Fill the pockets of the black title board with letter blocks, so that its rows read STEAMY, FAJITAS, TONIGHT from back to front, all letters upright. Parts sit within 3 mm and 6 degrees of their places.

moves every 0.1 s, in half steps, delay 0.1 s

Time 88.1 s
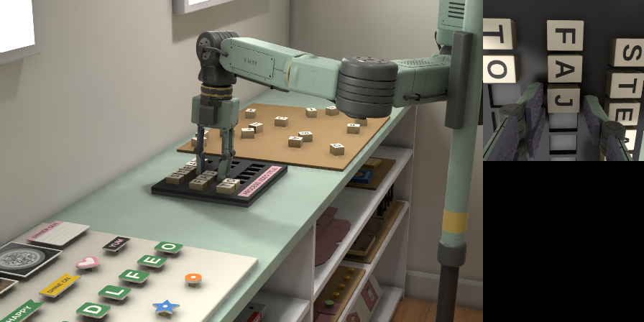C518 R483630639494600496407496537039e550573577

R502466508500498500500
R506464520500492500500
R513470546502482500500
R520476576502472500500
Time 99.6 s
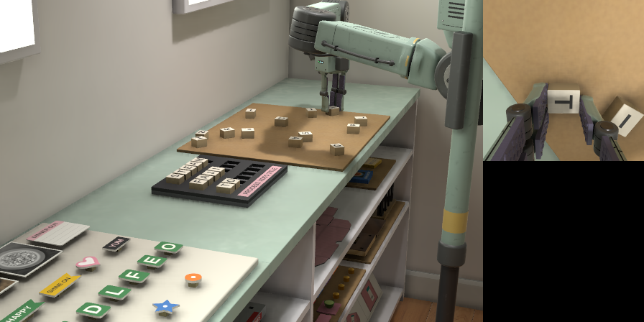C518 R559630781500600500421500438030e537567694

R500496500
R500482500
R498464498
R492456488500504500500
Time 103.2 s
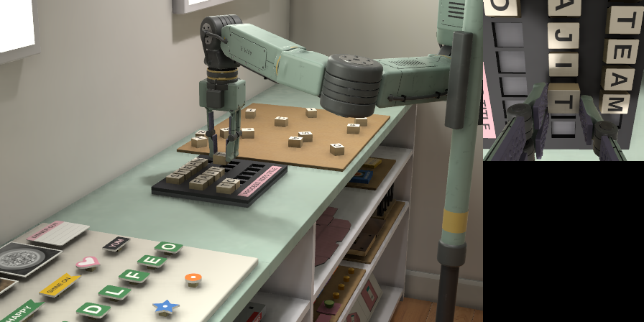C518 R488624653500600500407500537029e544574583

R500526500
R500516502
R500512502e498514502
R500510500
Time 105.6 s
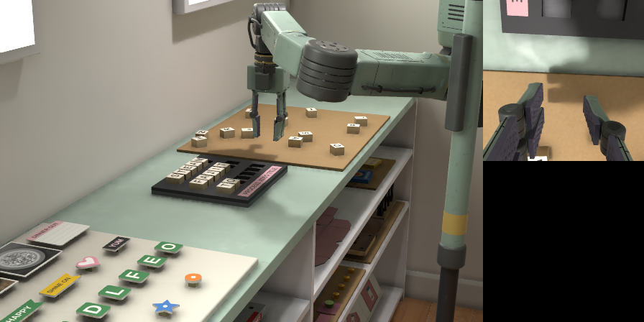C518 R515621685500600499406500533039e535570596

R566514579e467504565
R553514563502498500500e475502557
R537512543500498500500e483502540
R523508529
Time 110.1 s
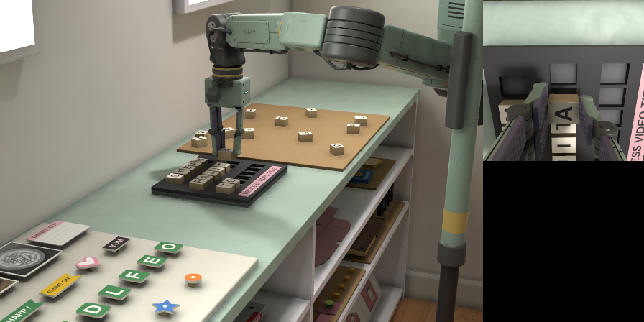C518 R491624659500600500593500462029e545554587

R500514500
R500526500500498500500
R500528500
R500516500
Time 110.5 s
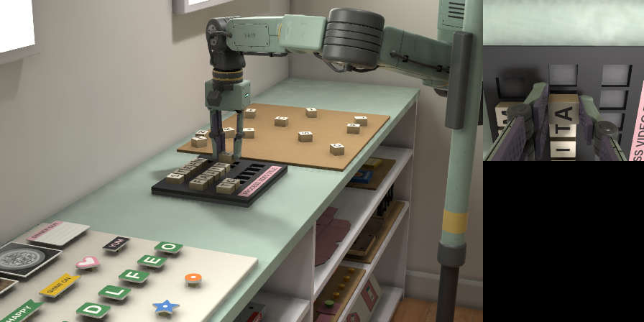C518 R491626659500600500593500463029e545556587

R500512500
R500510500
R500508502
hold
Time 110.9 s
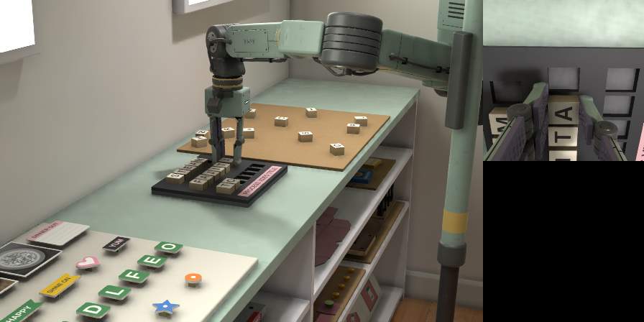C518 R491629659500600500593500463029e544557587

hold
R500500500500500500510
hold
hold
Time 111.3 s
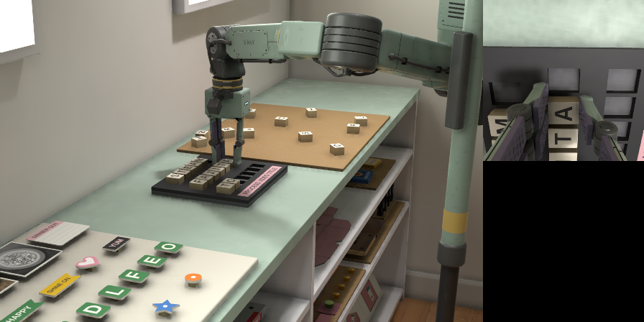C518 R491629659500600500593500463030e544557587

hold
R500498500
R500486500
R502472502500502500500
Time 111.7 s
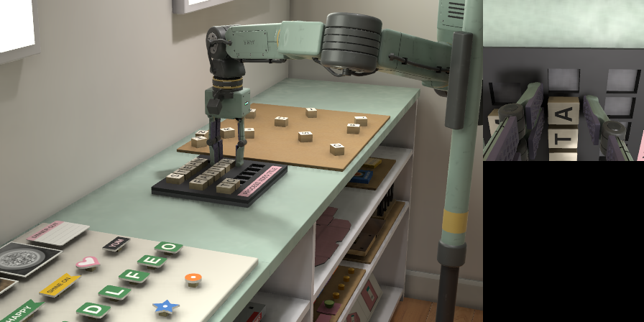C518 R491629659500600500593500463039e544557587

R506466508500510500500
R516466518500524500500
R529472537500548500500
R543480553500570500500e486508514
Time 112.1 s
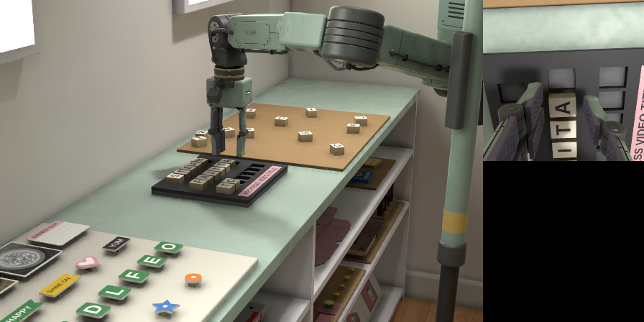C518 R493623661500600500590500456039e545554588

R554490569500590500500
R562498577500600500500
R566500583500606500500
R566500583500606498500
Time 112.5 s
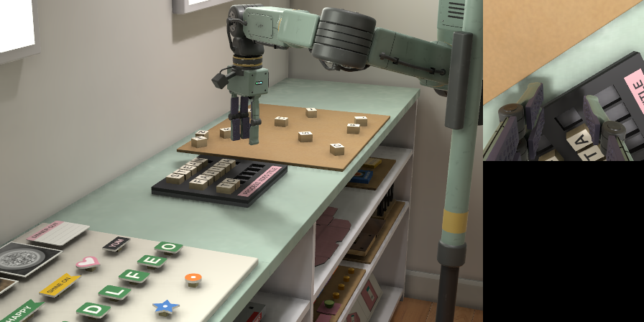C518 R503620674499600500549500413039e541556592

R566500583500606498500
R564502581500606500500
R566504581500608500500
R566504581500606498500
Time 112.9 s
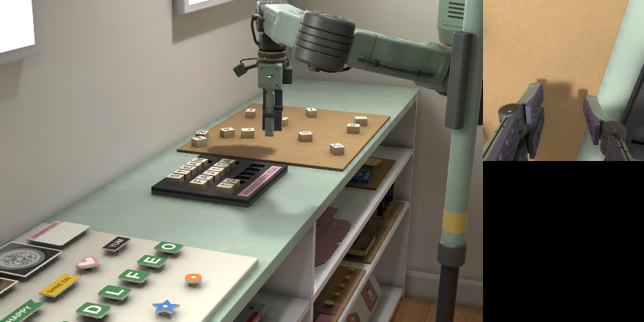C518 R517621692500600500474500403039e533559603

R564508579500602498500
R560512575502598500500e470526573
R553516565502586500500e475530565
R541514553500568500500
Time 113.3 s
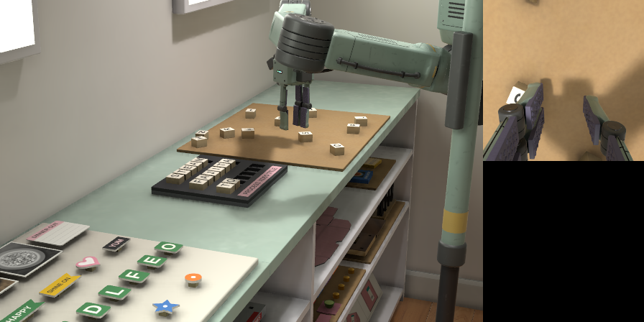C518 R530622708500600499416499446039e526562618

R527510535500546498500
R518506520502528498500
R508504508502512500500
hold
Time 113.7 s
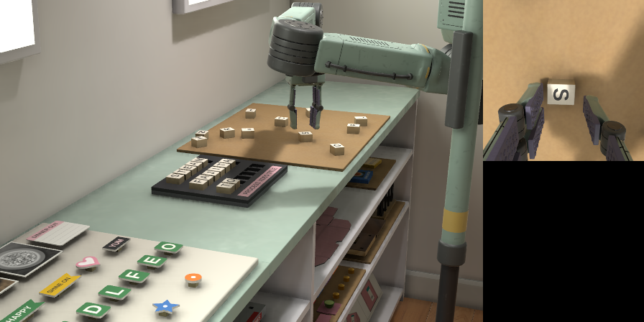C518 R536624716500600500402500480039e523566627

R500500500500500500500
hold
R500502500
R500516500
R500528500
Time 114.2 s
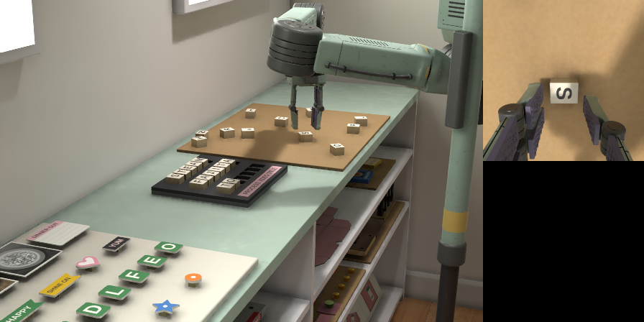C518 R537625717500600500402500482039e523566627

R500526500
R498516500500500500461
hold
R500502500
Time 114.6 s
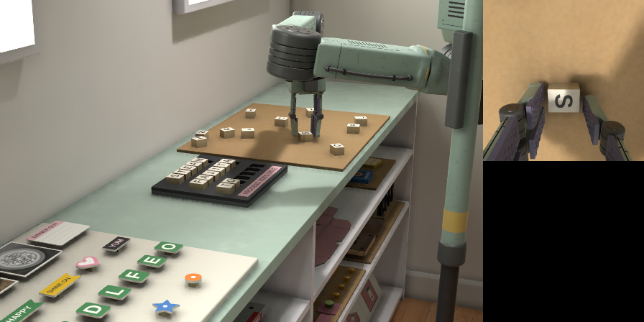C518 R537630717500600500402500482036e523568627

hold
hold
hold
R500498500
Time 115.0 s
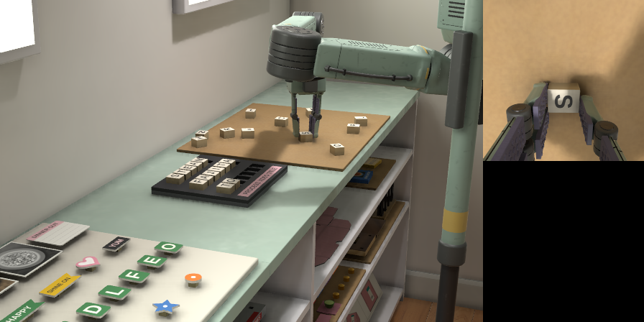C518 R537630717500600500402500482029e523568627

R500482500
R498466498
R490456490500502500500
R481460476500508500500
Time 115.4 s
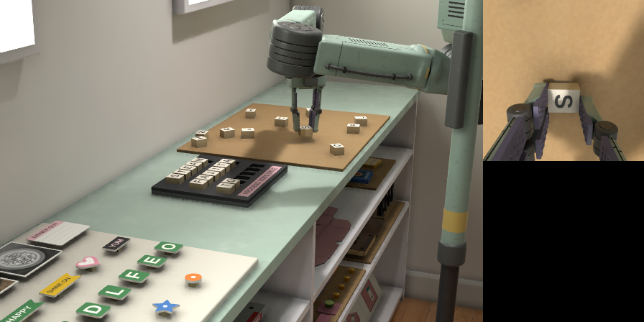C518 R536625716500600500402500482029e523567627

R461468455500516500500
R441478433500522500500
R424490412500528500500
R418498402498530500500
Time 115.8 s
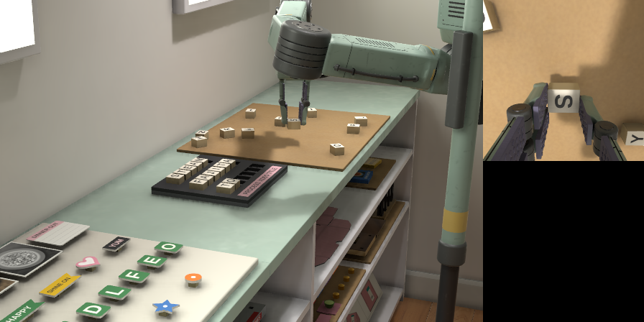C518 R527619705500600501400500495029e526565617

R414502398498532500500
R412504398498534500500
R414510398500532502500
R418514404500530502500
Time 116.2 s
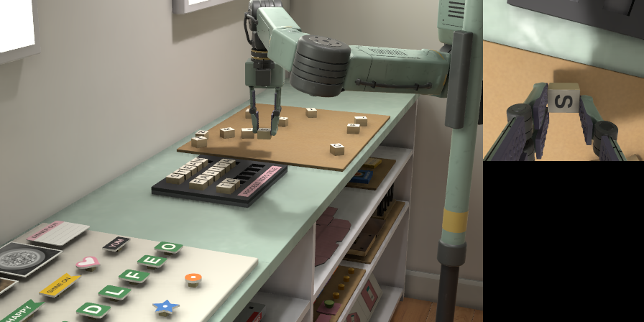C518 R509620684501600500402501518029e533569600

R432516418498526502500e525522459
R445514437498522500500e515520476
R461512457498516500500
R475508473500510502500
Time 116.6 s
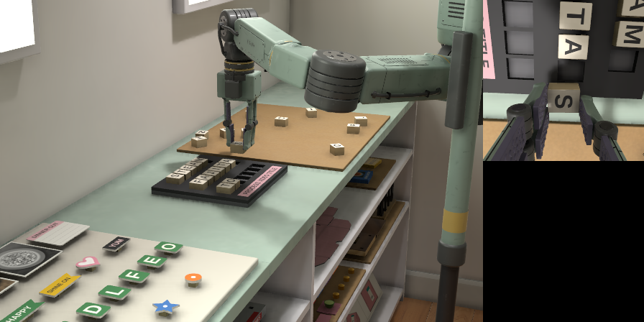C518 R496623668501600500406501535029e538574590

R490504490500504502500
R496500496
hold
hold
R500514502500498500500
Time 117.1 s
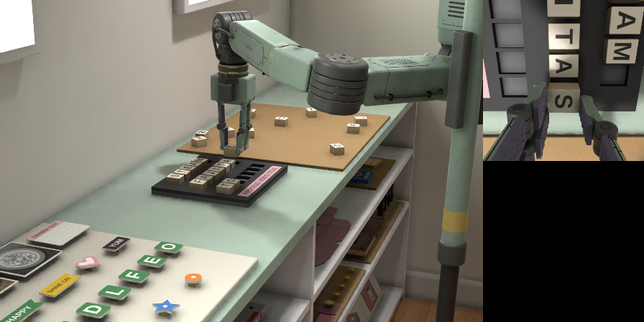C518 R494623666500600500407500538029e539575589

R500526502
R500526500
R500516500
R500512500
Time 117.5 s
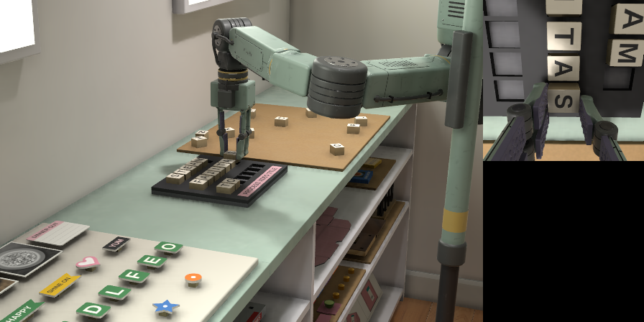C518 R494627666500600500407500537029e539576589

R500512500
hold
R500502500
hold
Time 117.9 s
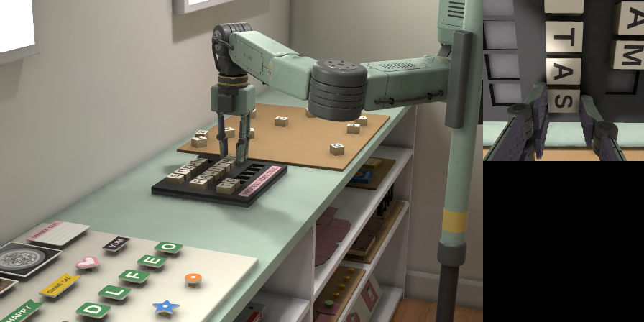C518 R494629666500600500407500537029e539577588

hold
R500500500500500500510
hold
hold
hold
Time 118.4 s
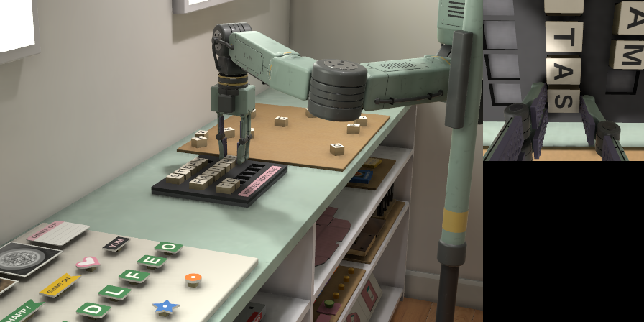C518 R494629666500600500407500537036e539577588

R500492500500500500496
R500478500
R502468508500498500500
R504466522500494500500
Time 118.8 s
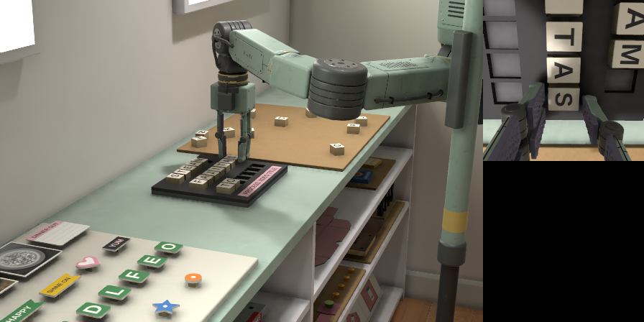C518 R494627666500600500407500537035e539576588

R507470548500488500500
R512476580500482500500
R518486610500476500500
R521498631500470500500
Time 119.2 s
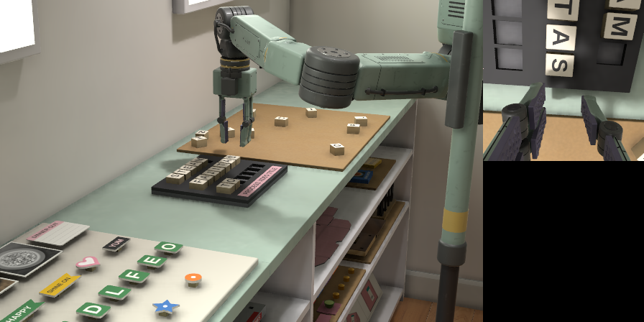C518 R495621676500600500404500529035e535572595

R523506639500468500500
R525512641500468500500
R521514627500472500500
R518516606502476502500
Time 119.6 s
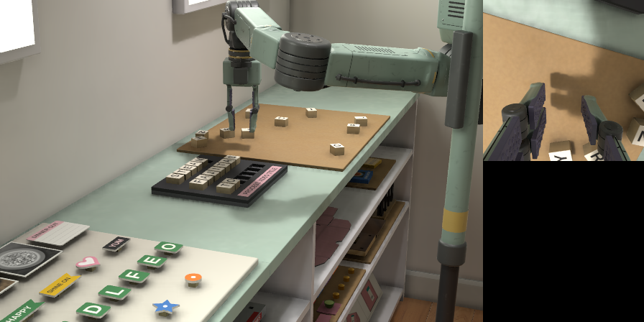C518 R499622703500600499400500508035e525570617

R512514574502482502500
R507510548502488502500
R503506526502494500500
hold
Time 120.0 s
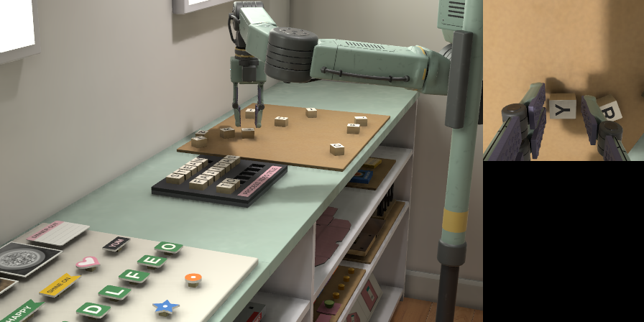C518 R502624721500600499400500494035e522570633

hold
hold
hold
R500516500
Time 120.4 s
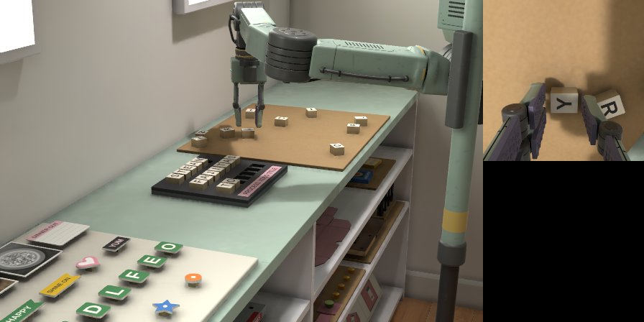C518 R503625722500600500400500493035e522570634

R500528500
R500528500
R500518500500500500465
hold
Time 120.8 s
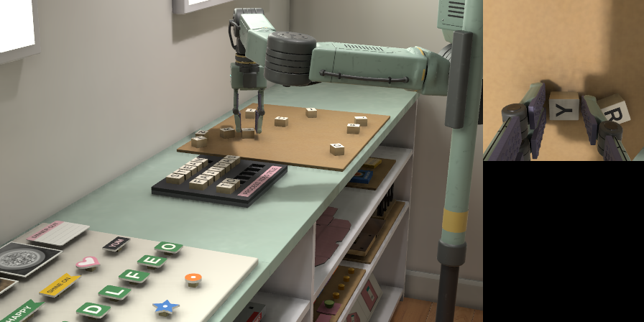C518 R503629722500600500400500493035e521572633

hold
hold
R500500500
hold
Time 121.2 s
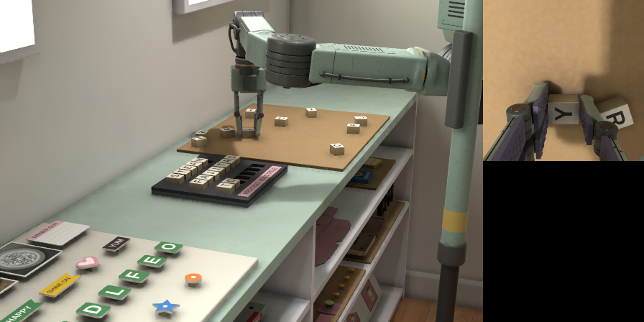C518 R503630722500600500400500493029e521573633

R500498500
R500482500
R500464498
R496456492500490500500
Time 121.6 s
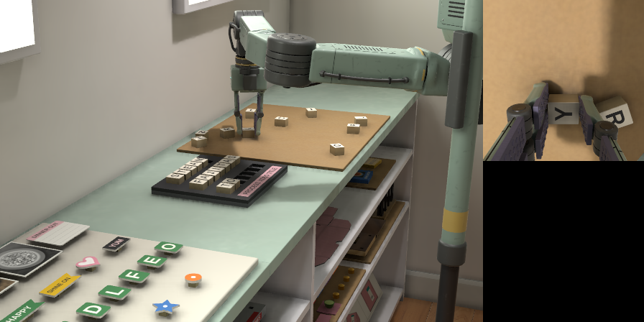C518 R503629722500600500400500493029e521572633

R492460482500474500500
R483468466500450500500e507484472
R477480449500428500500e507492462
R471490435500408500500
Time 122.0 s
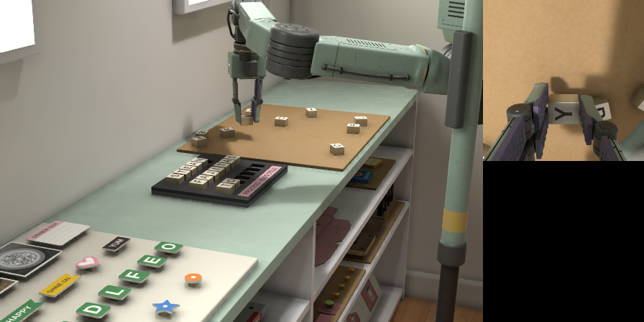C518 R501621718500600500403500475029e522568630

R468496427500396500500
R466500423498388498500
R466500423498388498500
R466500423500390500500
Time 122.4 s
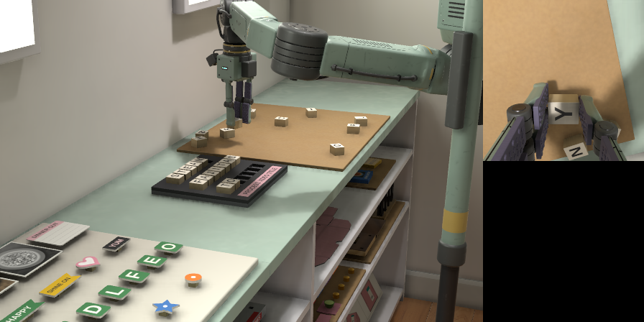C518 R495619703500600500444500417029e525566619

R466500421500388502500
R466502423500390500500
R466506423498388500500
R466510425498390500500
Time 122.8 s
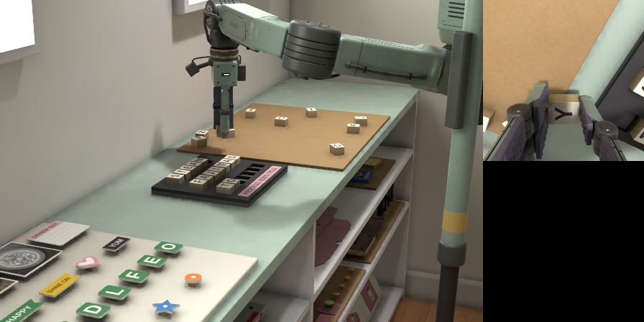C518 R488619688500600500520500402029e530563608

R470512429500398500500e521498460
R473514439500412500500e519504464
R479514452500430500500
R485510468498452500500
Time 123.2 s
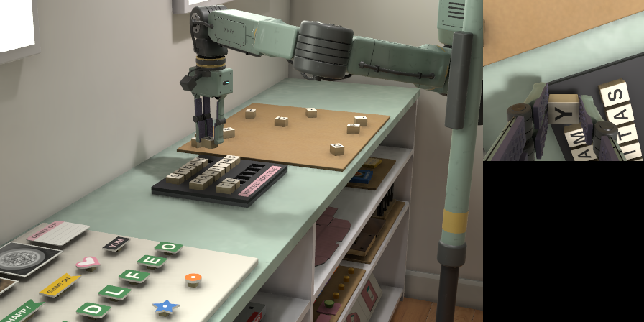C518 R481622673500600500580500440029e534562600

R490506480500472500500
R496504492500488500500
hold
hold
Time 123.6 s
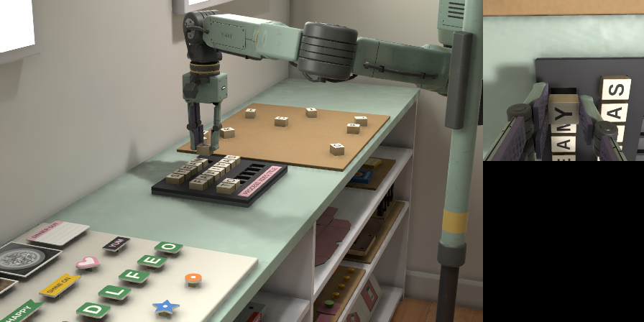C518 R479623668500600500592500462029e535562597

R500500502500500500500
R500502500
R500514500
R500526500500498500500
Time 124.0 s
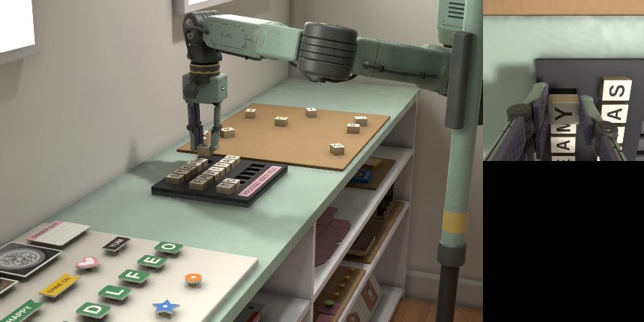C518 R479624668500600500593500462029e535562598

R500524500
R500516500
R500512500
R500512500
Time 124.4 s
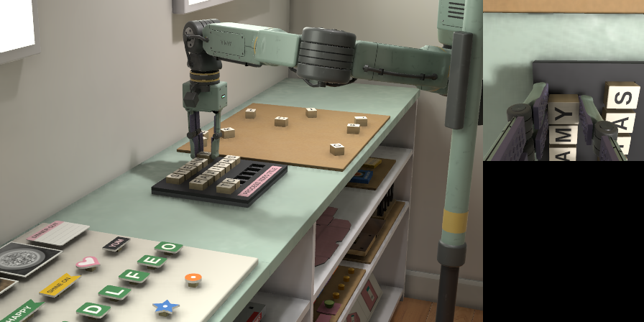C518 R479628668500600500593500463029e535564597

hold
hold
hold
R500500500500500500510
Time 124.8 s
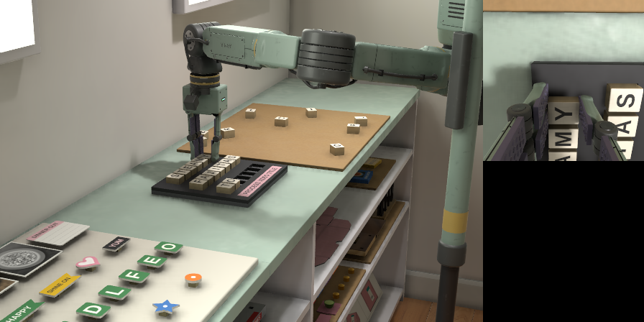C518 R479629668500600500593500463029e535565597

hold
hold
hold
R500494500500500500496
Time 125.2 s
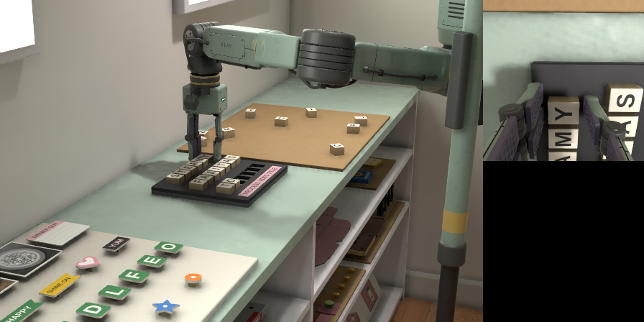C518 R479629668500600500593500463039e535565597

R500480500
R502468502500506502500
R504464504500516502500
R510468508500536500500
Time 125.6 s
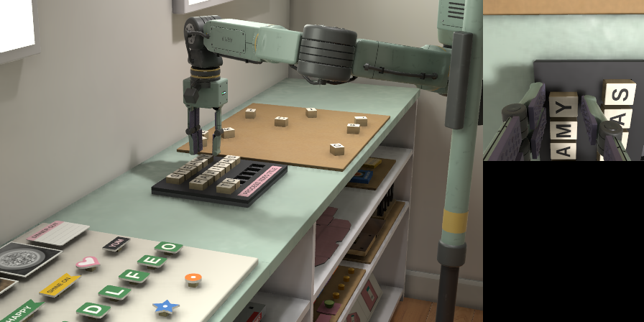C518 R479625668500600500592500460035e535563597

R518476514500560500500
R524486521500584502500
R525494525500600504500
R523500529500606504500
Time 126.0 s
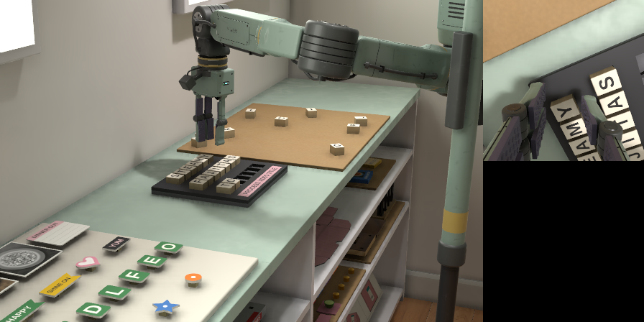C518 R483620672498600500563501422035e536561597

R519500532498608504500
R511500534498610504500
R503500538498610504500e484520522
R499500538498610504500e483518524
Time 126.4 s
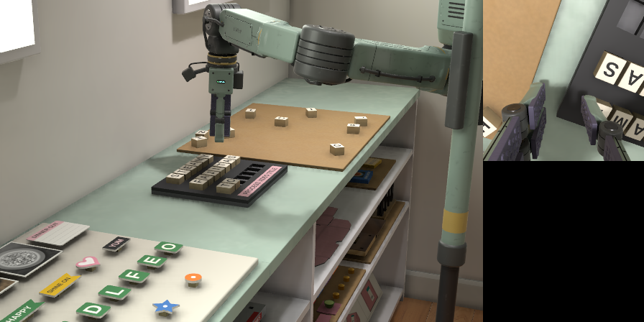C518 R486620678496600501490501400035e534564599

R499500540496612504500e483516526
R499500540494610506500
R497502540496608506500
R497500540496610506500
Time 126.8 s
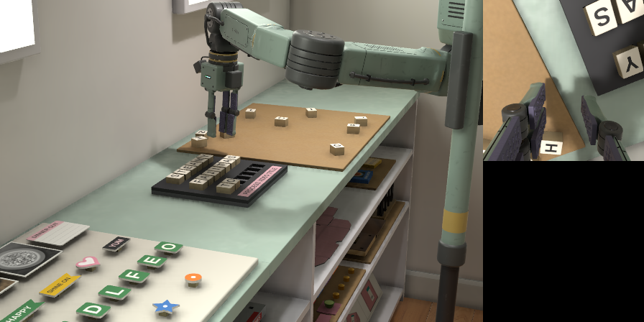C518 R486620687494600502422496438035e531567604

R497500538494610506500
R499500540494612508500
R499500540492610508500
R499500540492610508500
